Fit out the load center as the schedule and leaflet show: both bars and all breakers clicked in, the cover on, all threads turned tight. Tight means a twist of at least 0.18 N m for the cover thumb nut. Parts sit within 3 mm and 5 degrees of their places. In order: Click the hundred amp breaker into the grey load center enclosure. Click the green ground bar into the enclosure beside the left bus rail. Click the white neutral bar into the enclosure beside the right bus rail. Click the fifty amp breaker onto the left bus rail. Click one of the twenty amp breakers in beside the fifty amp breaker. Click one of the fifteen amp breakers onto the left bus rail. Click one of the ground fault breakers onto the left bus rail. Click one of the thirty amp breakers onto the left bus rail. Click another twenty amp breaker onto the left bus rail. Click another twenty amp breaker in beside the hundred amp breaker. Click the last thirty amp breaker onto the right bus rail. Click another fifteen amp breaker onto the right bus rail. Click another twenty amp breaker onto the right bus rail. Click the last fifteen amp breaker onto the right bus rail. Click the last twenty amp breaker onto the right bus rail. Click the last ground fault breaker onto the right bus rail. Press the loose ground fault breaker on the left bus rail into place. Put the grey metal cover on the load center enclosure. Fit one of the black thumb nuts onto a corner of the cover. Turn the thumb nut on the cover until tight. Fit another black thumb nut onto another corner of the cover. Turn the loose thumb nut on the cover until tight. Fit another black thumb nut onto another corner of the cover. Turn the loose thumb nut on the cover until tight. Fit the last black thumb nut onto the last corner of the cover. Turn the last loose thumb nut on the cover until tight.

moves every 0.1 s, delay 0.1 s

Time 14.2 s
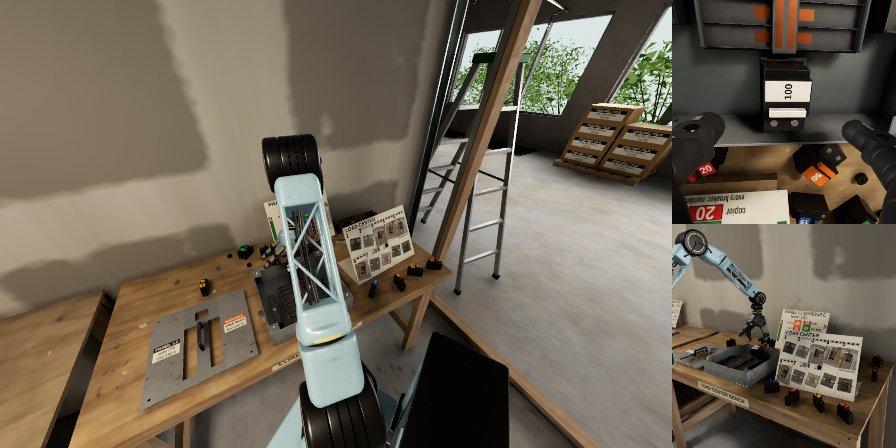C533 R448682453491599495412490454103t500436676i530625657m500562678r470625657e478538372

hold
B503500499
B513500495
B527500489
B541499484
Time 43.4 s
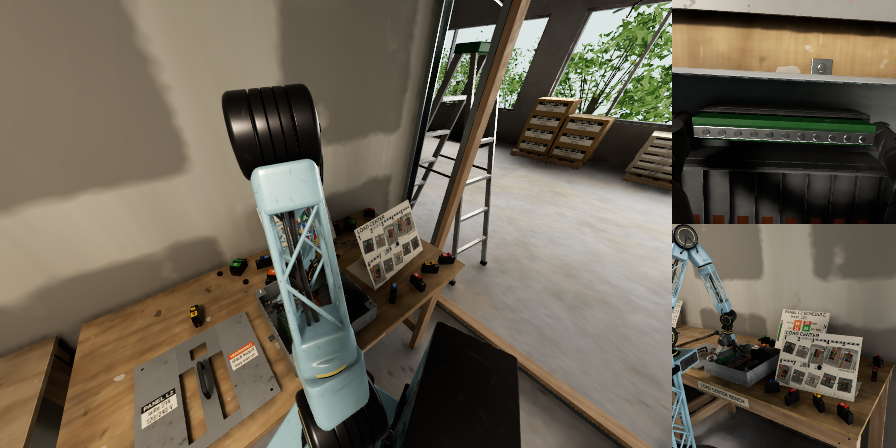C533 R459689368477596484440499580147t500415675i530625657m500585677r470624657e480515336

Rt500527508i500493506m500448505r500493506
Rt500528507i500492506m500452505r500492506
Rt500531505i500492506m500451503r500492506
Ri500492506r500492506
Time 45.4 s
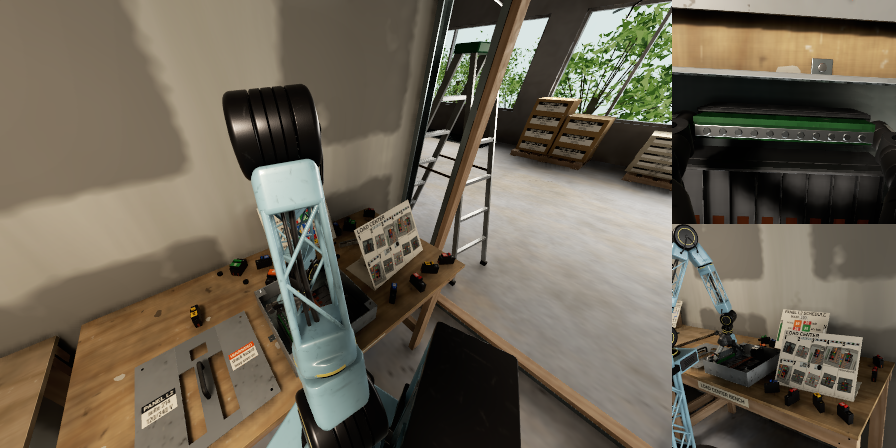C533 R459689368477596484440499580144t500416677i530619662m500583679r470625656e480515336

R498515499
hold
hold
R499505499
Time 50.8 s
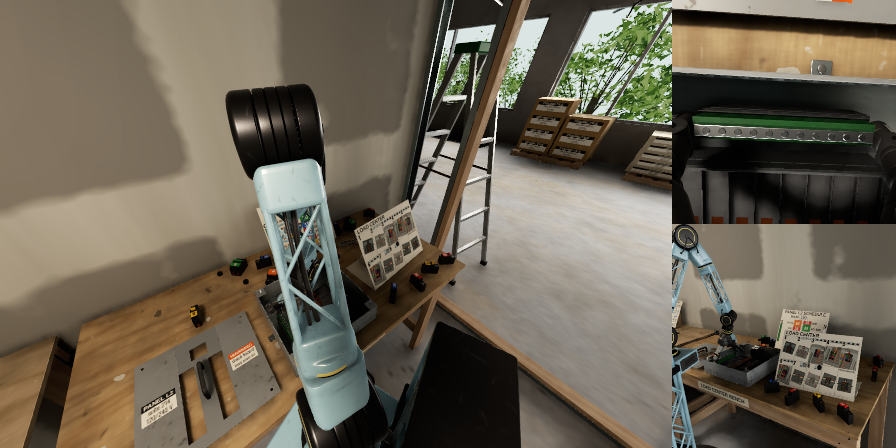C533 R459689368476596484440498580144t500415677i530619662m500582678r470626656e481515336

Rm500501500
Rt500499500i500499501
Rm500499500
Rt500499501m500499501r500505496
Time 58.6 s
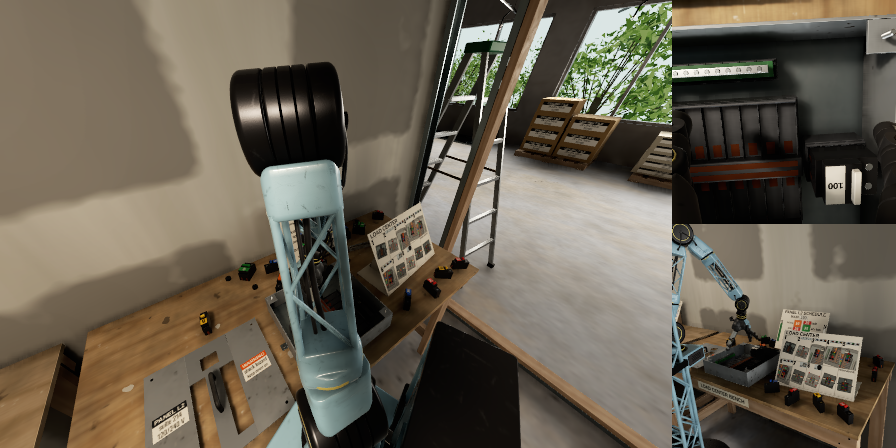C533 R473669388478597489453499588152t500407676i530625657m500591678r470624657e489510326

R530501561503524492500
R530501561503526492500
R530501562503527491500
R530502562502527491500
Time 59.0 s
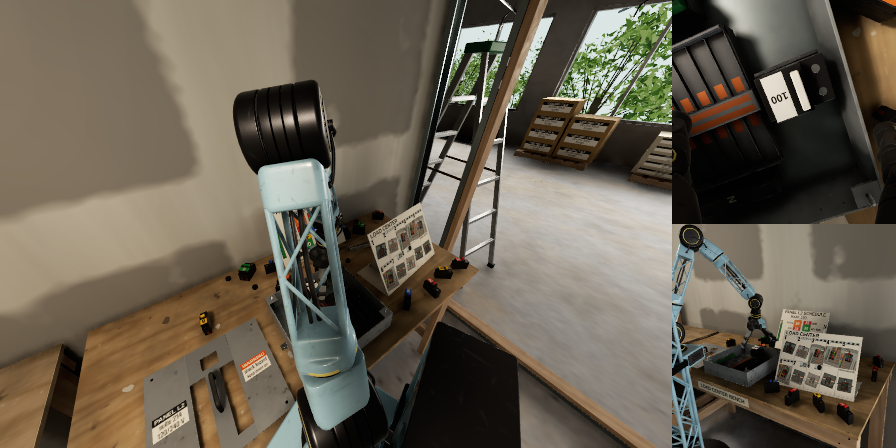C533 R485670413485599498484500599152t500407676i530625657m500591678r470624657e484515338

R530502562500528490500e470527537
R530502562499528490500e468532541
R528501562499528490500e474535543
R528501560499528491500e492533544
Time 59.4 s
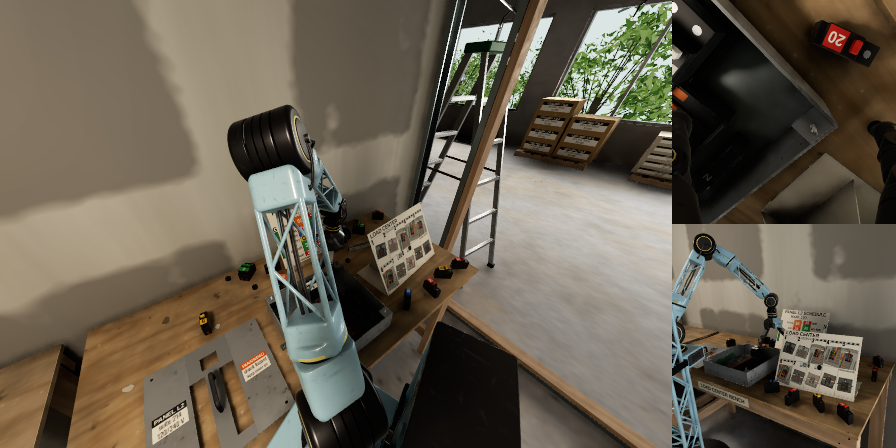C533 R498671438498600500523500597152t500407676i530625657m500591678r470624657e473526354

R529502560498527492500e511533546
R530502562497527492500e525535548
R529502560496525493500e531537547
R527502555496523494500e533538545
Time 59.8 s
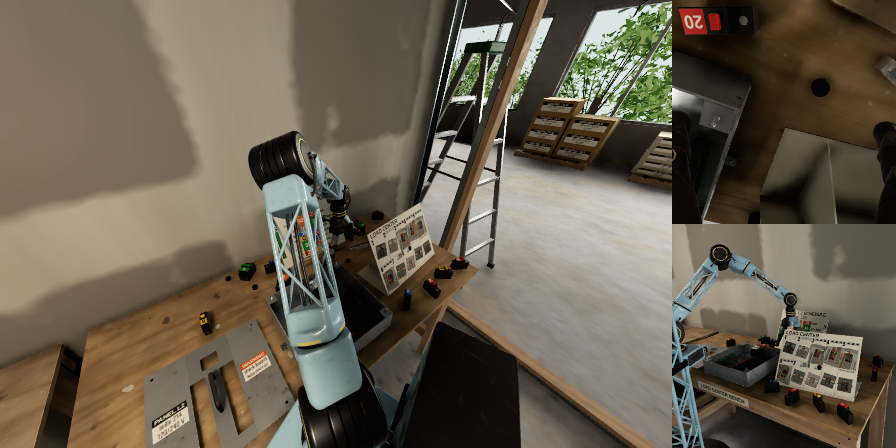C533 R510671463509599494559500581152t500407676i530625657m500591678r470624657e476540373

R525502549497520496500e527541541
R523503545497517497500
R521504542497515497500
R519506539497513498500e521549533
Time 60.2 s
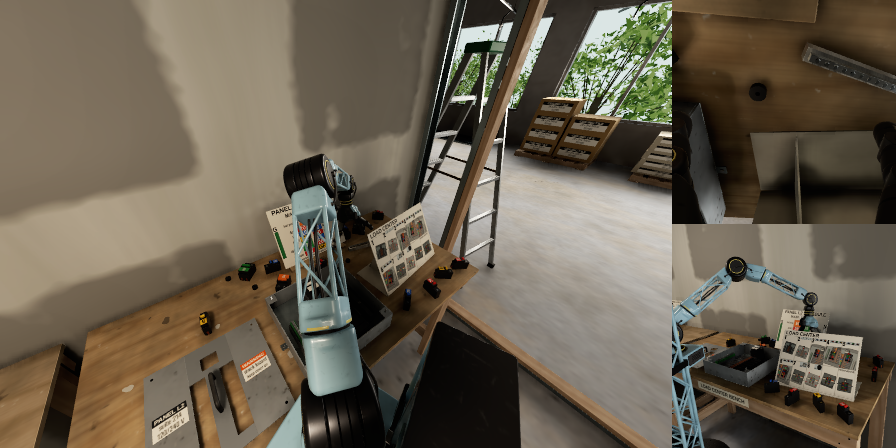C533 R521672484512598484580499559152t500407676i530625657m500591678r470624657e487558391

R518510533498511498500e529545528
R518513529498510499500
R517514527498509499500
R514519520498507499500
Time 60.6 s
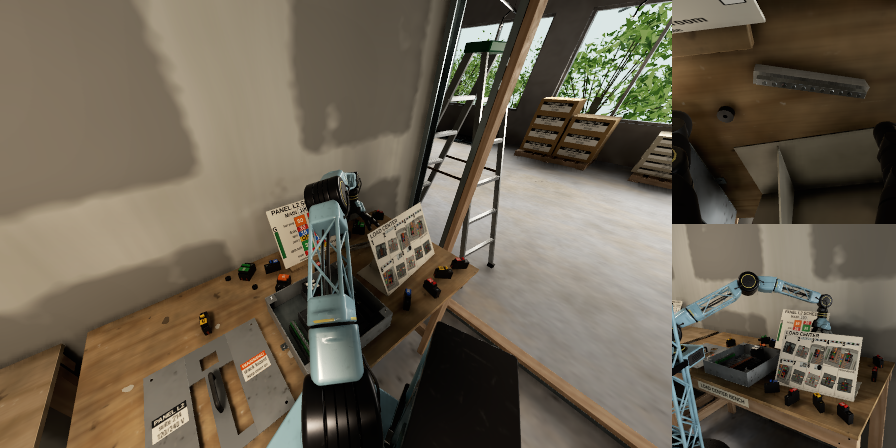C533 R529675498512597478590499544152t500407676i530625657m500591678r470624657e497578404

R510526509499506499500
R505521501500504500500
R502510500
hold
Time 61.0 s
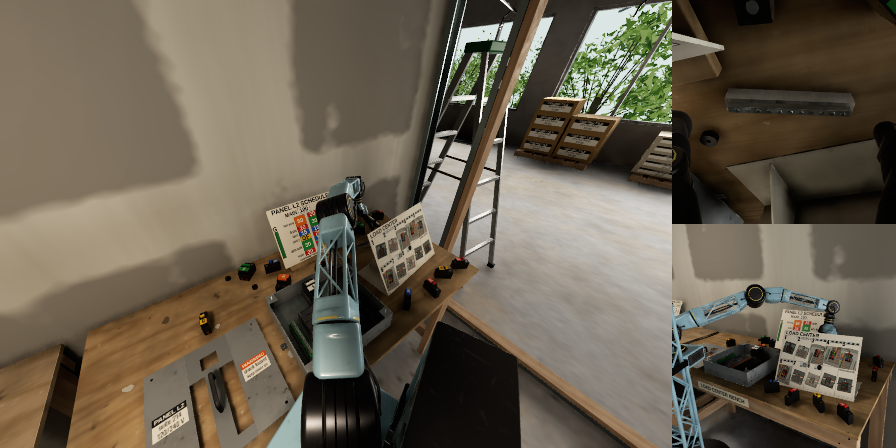C533 R533684503511596474593499536152t500407676i530625657m500591678r470624657e503593409

hold
hold
hold
R504510495500499500500
R507521490
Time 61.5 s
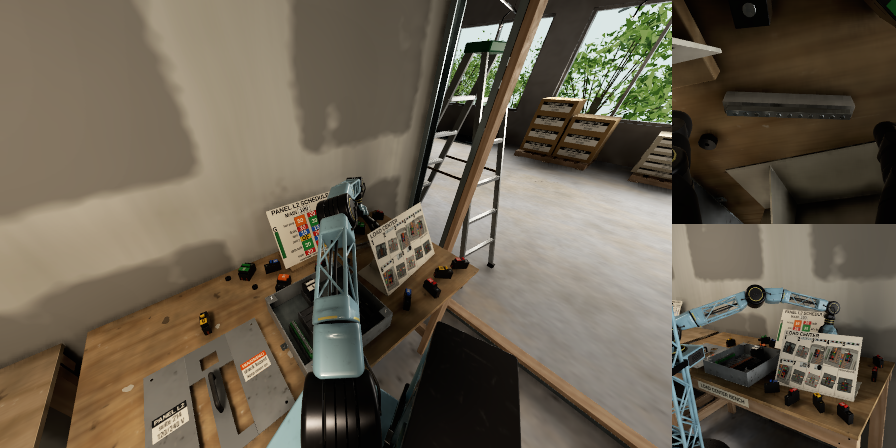C533 R533684503511596475593499536152t500407676i530625657m500591678r470624657e503593409

R508527489500499500500
R506525491
R504519493
R502513495
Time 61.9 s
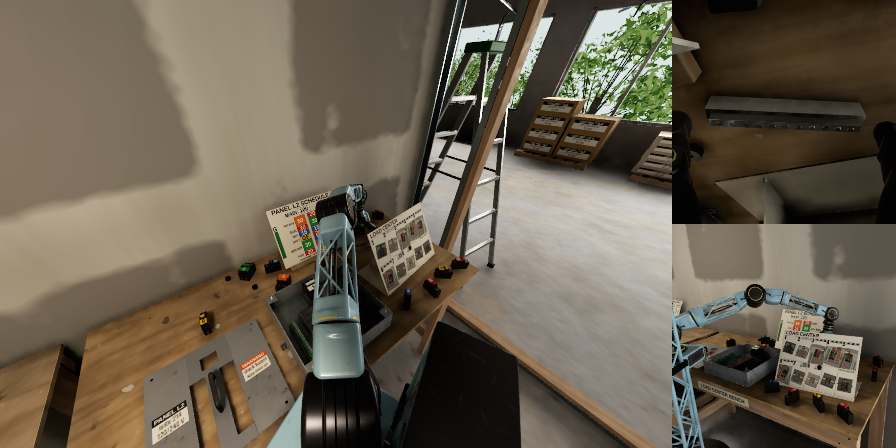C533 R536694499511596475593499537152t500407676i530625657m500591678r470624657e503593409

R500506498
hold
R500500500
hold
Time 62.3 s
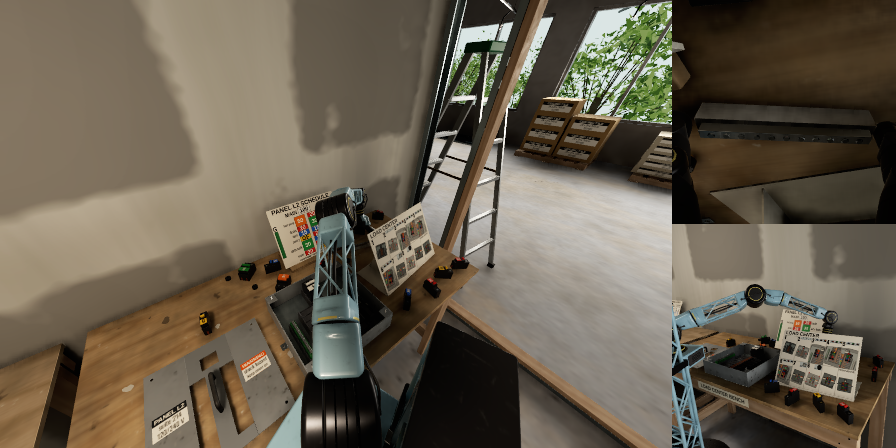C533 R537697498511596475593499537152t500407676i530625657m500591678r470624657e502593409

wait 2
Rt500503500m500496500
Rt500507500m500492500
Rt500510500m500490500
Rt500511499m500490499
Rt500505501i500499501m500494502
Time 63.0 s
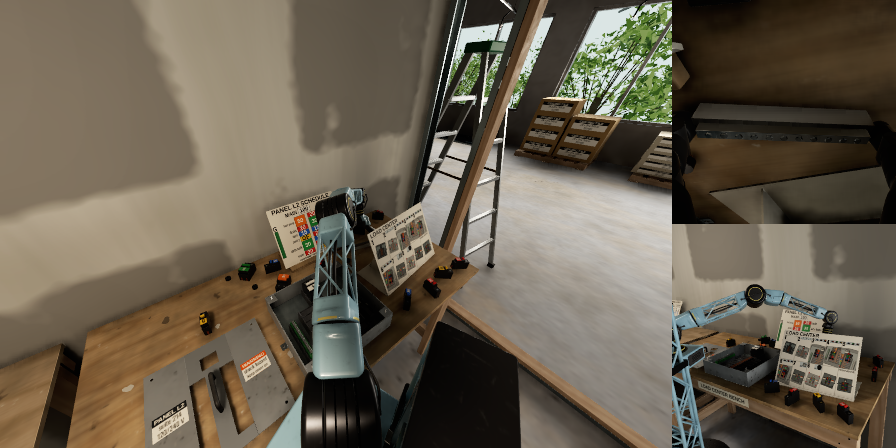C533 R537698498511596475593499537147t500414676i530625657m500584678r470624657e502593409

Rt500512505i500495504m500475506r500495505
Rt500523507i500493506m500456507r500493506
Rt500529507i500493506m500451505r500493506
Rt500532505i500492506m500452502r500492506
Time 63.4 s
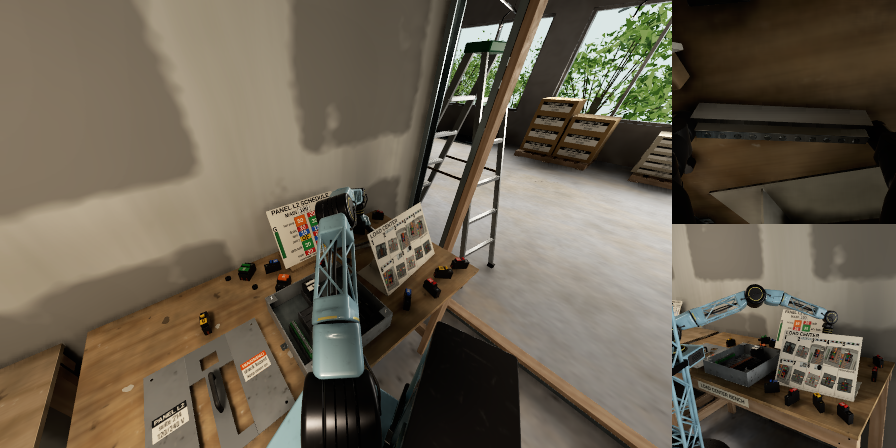C533 R537697498511596475593499537144t500414677i530620661m500581679r470620661e502593409

Ri500492506r500492506
Rt500532505i500492506r500492506
Ri500492505r500492505
Ri500492505r500492505
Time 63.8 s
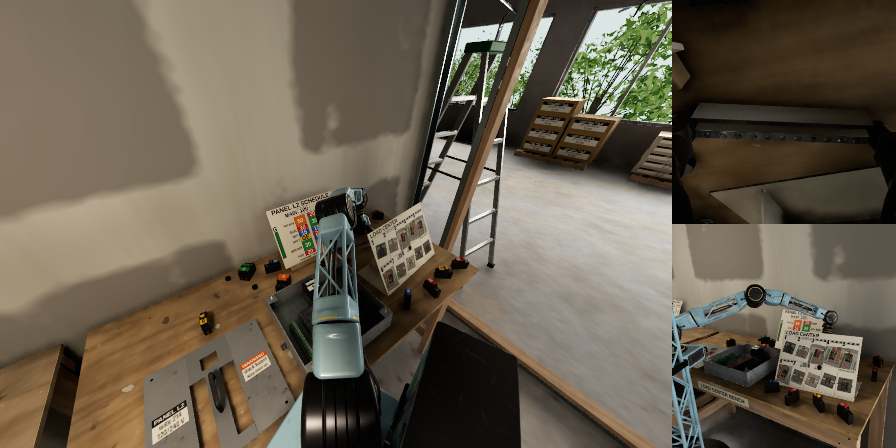C533 R537698498511596475593499537143t500415677i530611668m500581679r470611668e502593409

Ri500512491r500512490
Ri500514490r500514490
Ri500513490r500514490
Ri500508493r500510492
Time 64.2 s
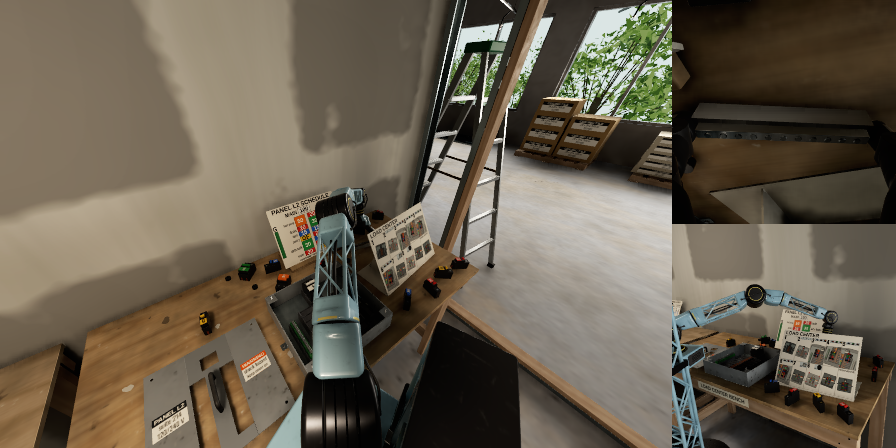C533 R537698498511596475593499537143t500415677i530618663m500582679r470619662e502593409

Ri500507494m500451503
hold
hold
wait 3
R498485497500498500500
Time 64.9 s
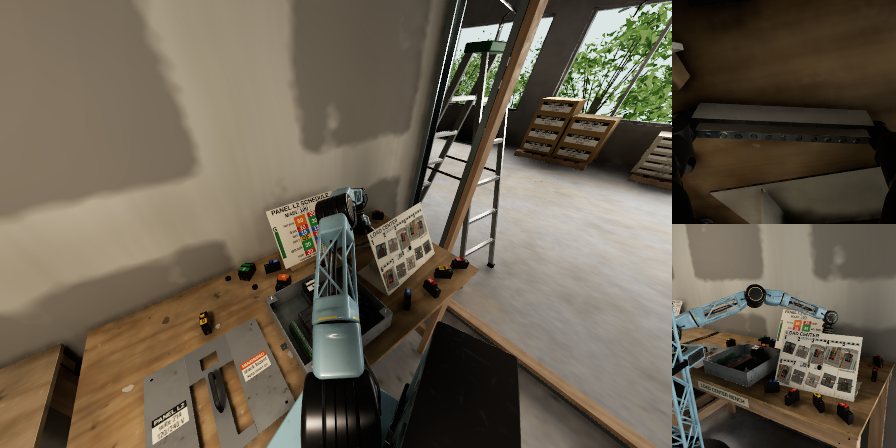C533 R537698498511596475593499537143t500415677i530626656m500582679r470626656e502593409

R496470492500496500500
R490461482500490500500e479456484
R485464471500485500500
R480468465500481500500
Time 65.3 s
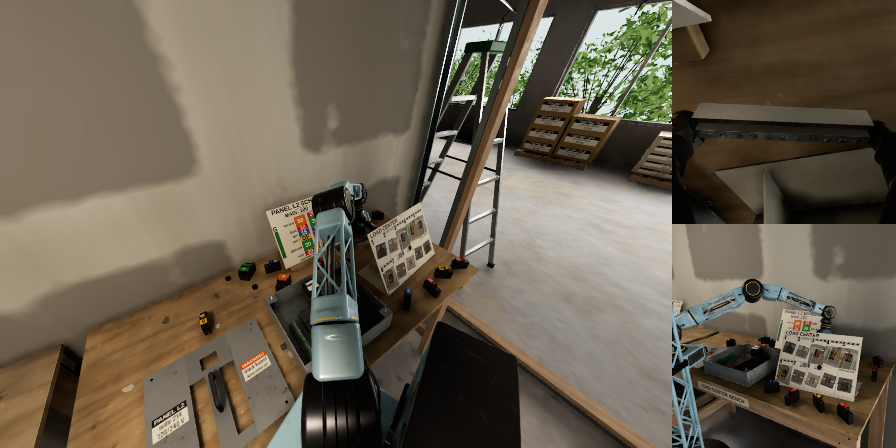C533 R535688495513596476590499543143t500415677i530626656m500582679r470626656e498583406

R479471460499479499500
R478474458499477499500
R477478456499475500500
R478479453499473500500
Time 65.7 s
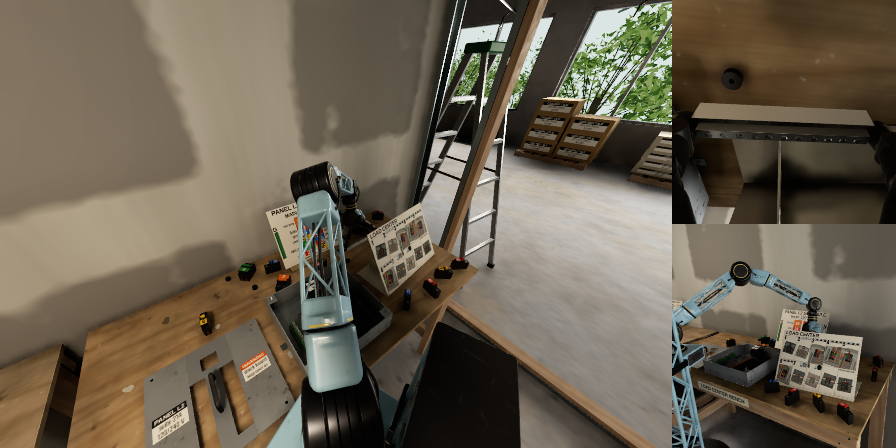C533 R527677479519596481574499568143t500415677i530626656m500582679r470626656e487559392

R480481450499471500500
R481484448499470500500
R485488444499469500500
R490492441499468500500
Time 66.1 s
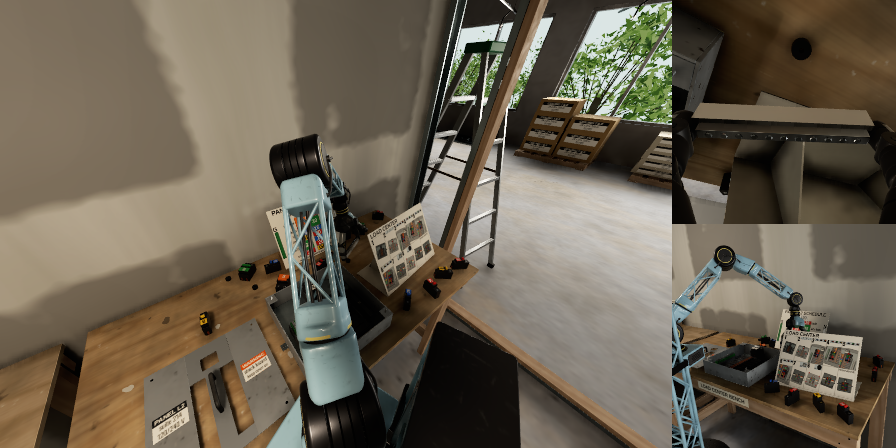C533 R519670460525596490541499591143t500415677i530626656m500582679r470626656e483538373

R495497438499467500500
R501502435500467500500
R505507434500467500500
R509511435499468500500
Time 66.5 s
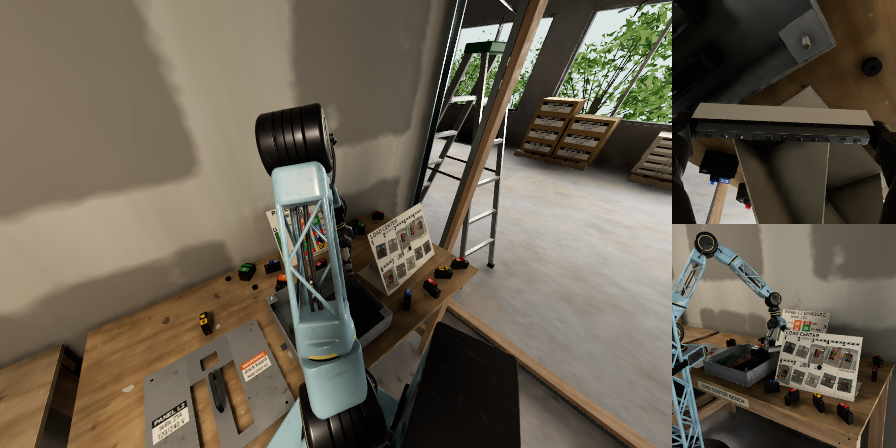C533 R517669435527596503494498600143t500415677i530626656m500582679r470626656e486521351

R512515437499470500500
R513517439499474500500
R512519444499479500500
R508522462499486500500
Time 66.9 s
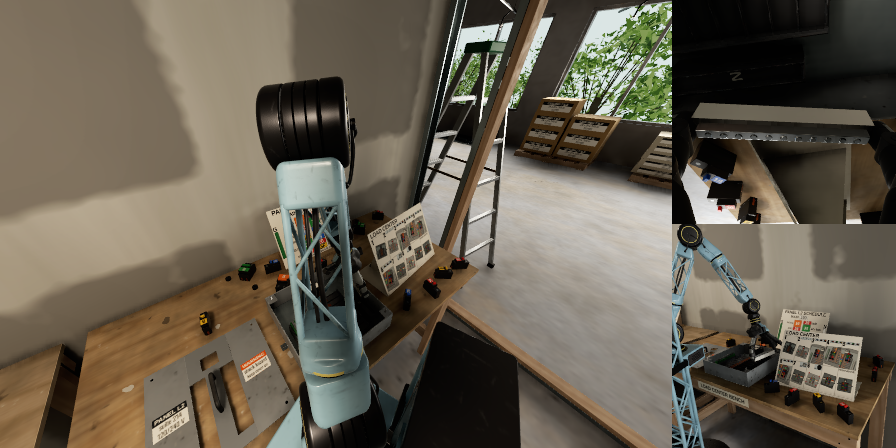C533 R521674409524596515452498588143t500415677i530626656m500582679r470626656e493512334

R504523481499493500500
R501515495499498500500
hold
R500500499500500500500
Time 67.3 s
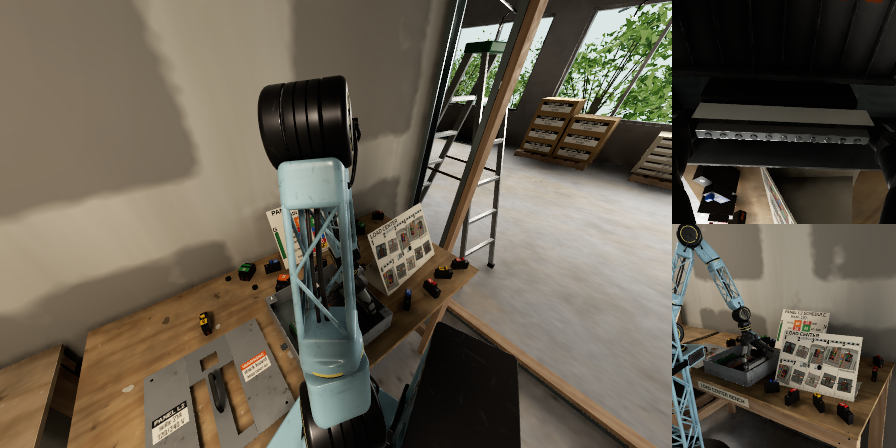C533 R523683398522596517440499580143t500415677i530626656m500582679r470626656e493513336

R500500500
hold
hold
R501500500
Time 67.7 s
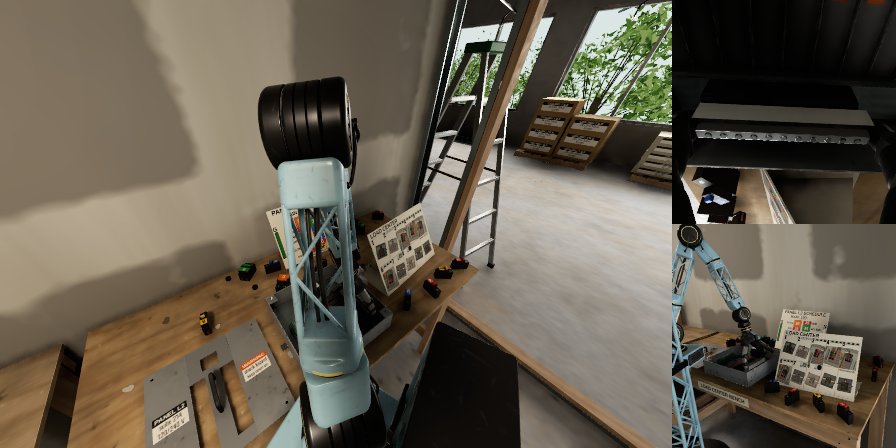C533 R523683399522596517440499580143t500415677i530626656m500582679r470626656e493513336

R506503502
R510506504
R508508503
R503508501
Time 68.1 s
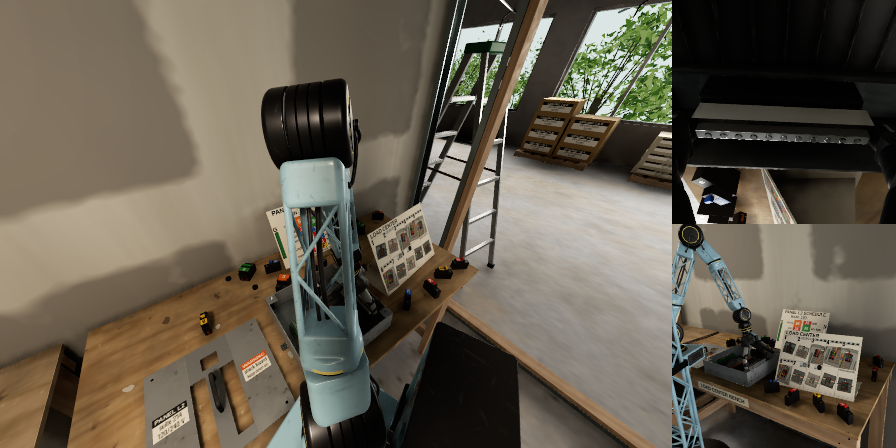C533 R525684400522596517440499580143t500415677i530626656m500582679r470626656e494514338

R500508500
R500508500
R501509500
R501509500
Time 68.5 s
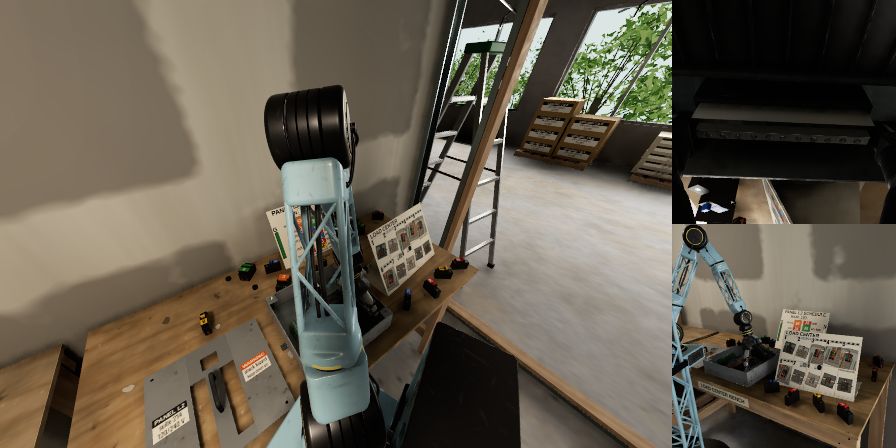C533 R526688400522596517440499580143t500415677i530626656m500582679r470626656e493516343

R501511500
R501514501
hold
hold
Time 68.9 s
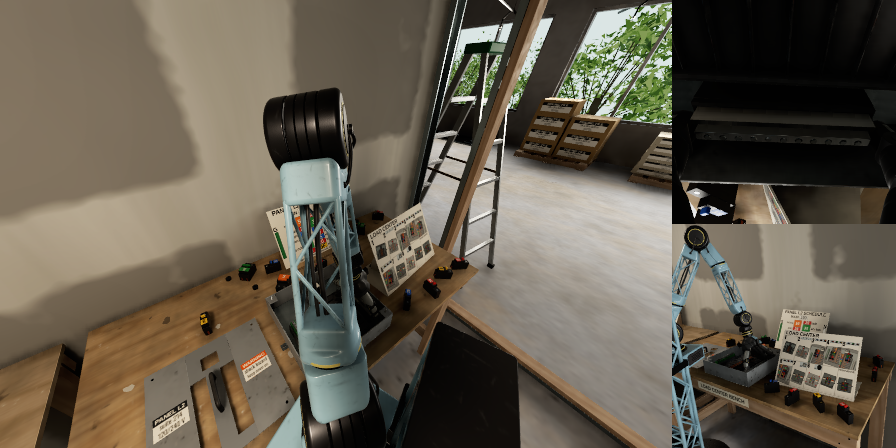C533 R526689400522596517440499580143t500415676i530626656m500582679r470626656e492517345

hold
R501504500
R500497500
R500496500
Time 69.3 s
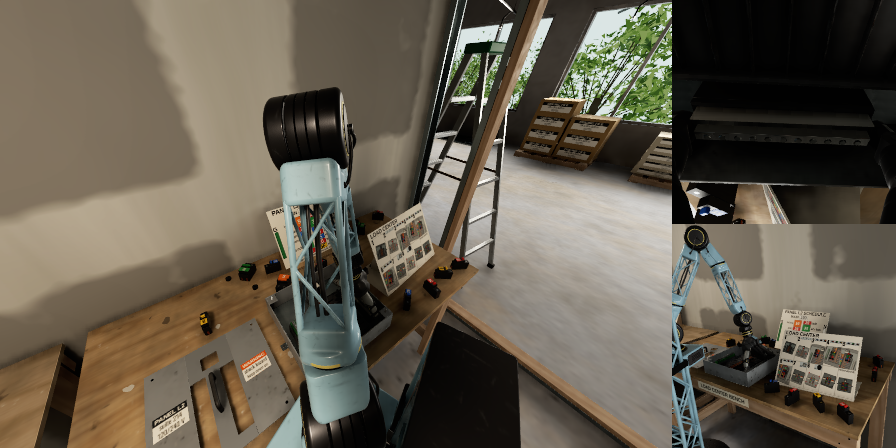C533 R526688400522596518440499580143t500415676i530626656m500581679r470626656e492516344

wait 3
R501498500t500516504m500476504
R500499500t500501500m500500501
R500500500t500499500m500501500
hold
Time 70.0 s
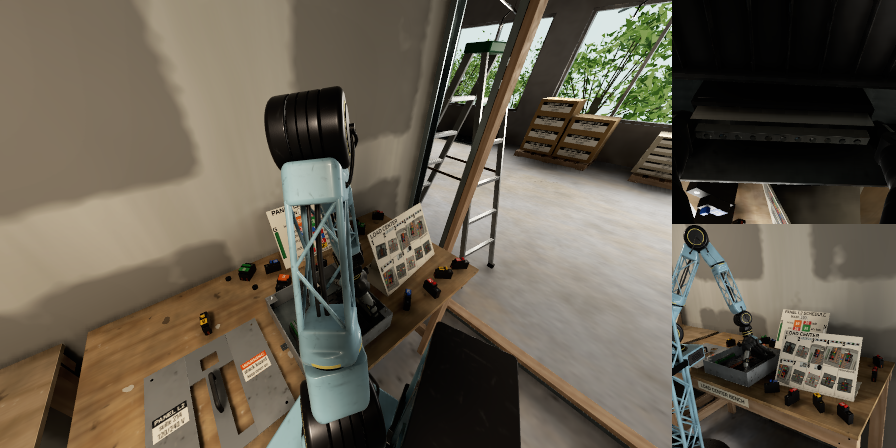C533 R526688400521596517440499580146t500414676i530626656m500583679r470626656e493516343

R500499500499500500500t500499500m500499500
Rm500500501
Rt500496501m500504501
R499497499t500495500i500499501m500506500r500499500
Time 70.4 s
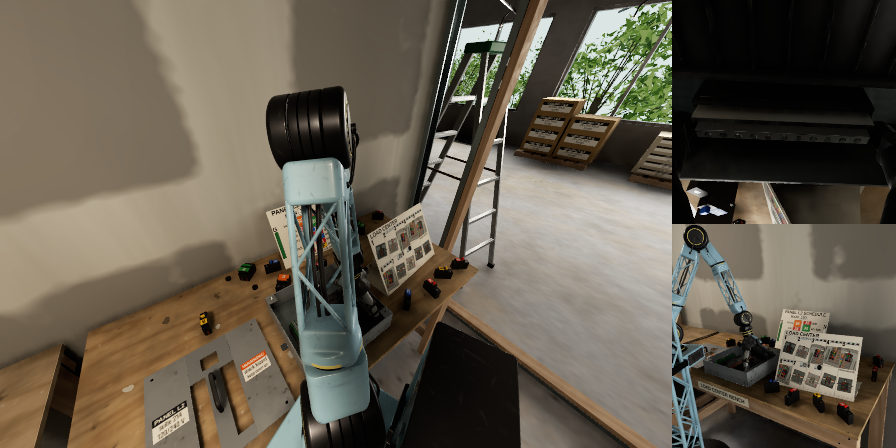C533 R526688400521596517440499580150t500412676i530626656m500585679r470626656e493516343

R497488498r500499501
R496478496
R493469494
R492464493
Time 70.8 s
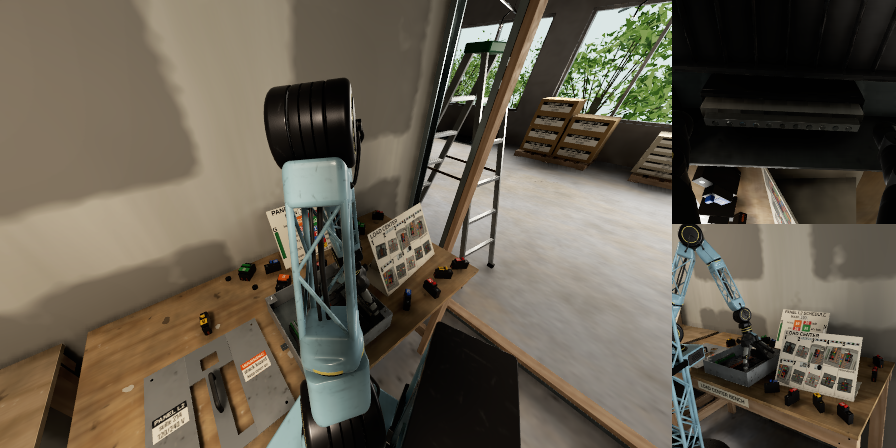C533 R525682399521596517440499580152t500408676i530625656m500590678r470625656e495513337

R493466494
R495474495
R497487498
hold
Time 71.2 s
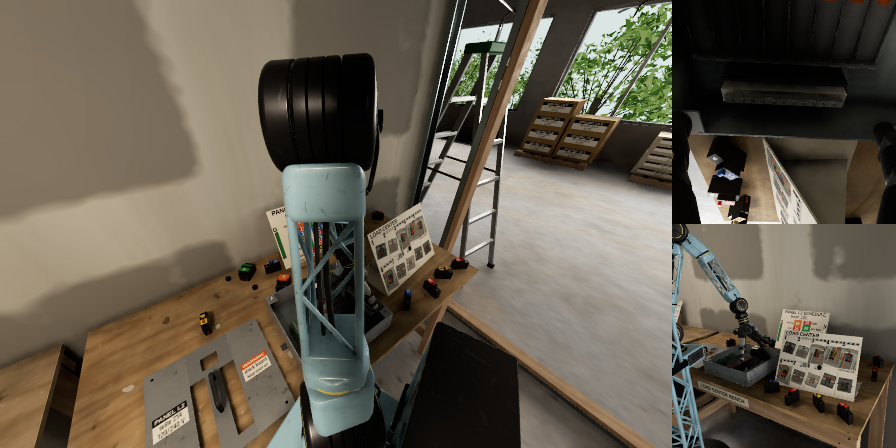C533 R522669397521596517440499580152t500407676i530625657m500590678r470625657e498508321

hold
hold
R486499505500498501500t500502500m500498500
R471499511499496501500t500505500m500495500
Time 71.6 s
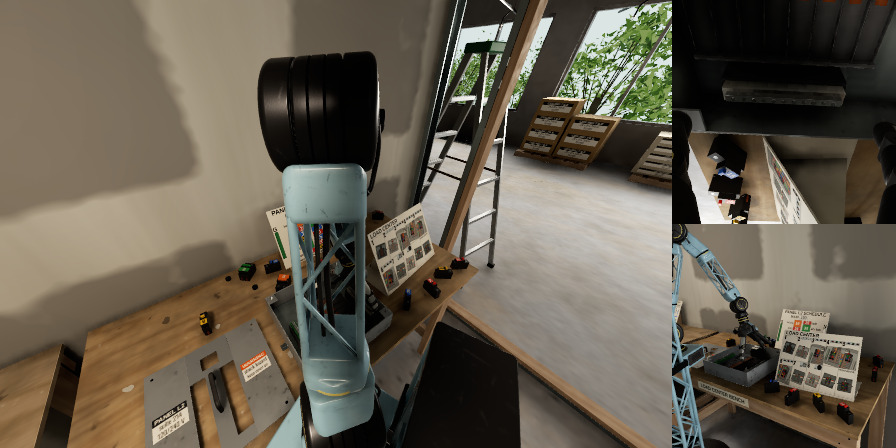C533 R522669397521596517440499580152t500407676i530625657m500590678r470625657e498507320

R455500517498491502500t500508500m500492500
R447500520497487503500t500510500m500491500
R442499522496483504500t500511500m500490500
R441499522495481504500t500509499m500490499
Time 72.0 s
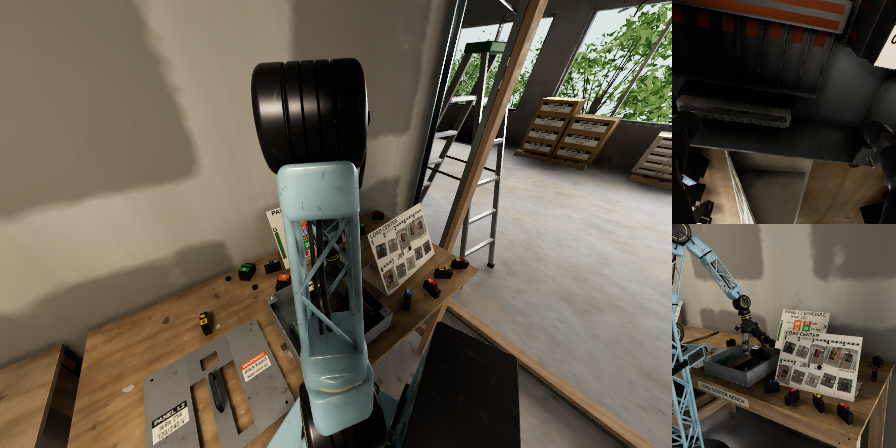C533 R503669404516597516429500571140t500417676i530625657m500580679r470625657e495508323

R441500523495480505500t500507499m500490499
R441500523495480505500t500506499m500490499
R441499523494479505500t500506500m500490500e497511526
R440500523493479504500t500507500m500489500e496513529
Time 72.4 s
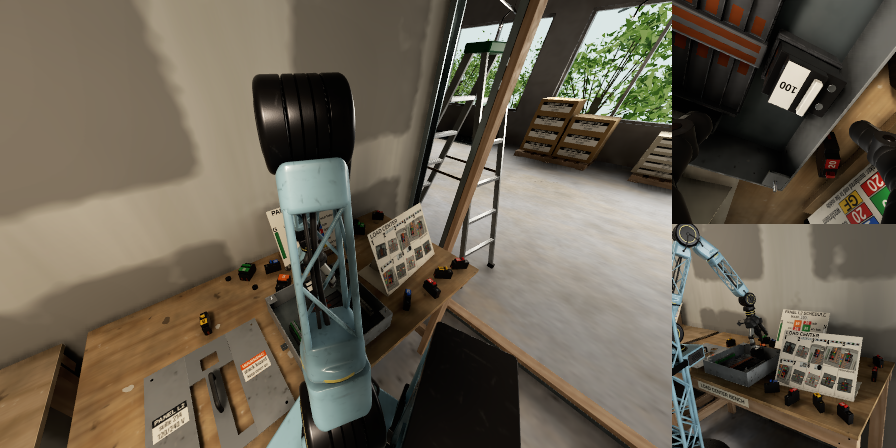C533 R478669413507599512412501548118t500426676i530625657m500567678r470625657e491511330

R442502524494480503500t500508500m500489500e493515532
R442506523494481503500t500509500m500488500e488517535
R444513522495483503500t500509500m500489500
R451521519495486502500t500509500m500488500
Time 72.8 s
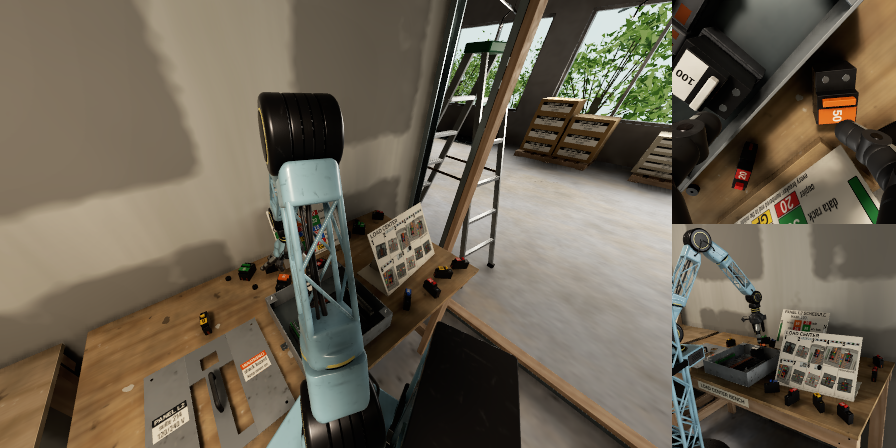C533 R454670422502600504402501522096t500434676i530625657m500554678r470625657e488517343

R468527513497490501500t500509500m500495500
R484526506499494501500t500509500m500495500
R496517501t500509500m500496500
R500506500t500509500
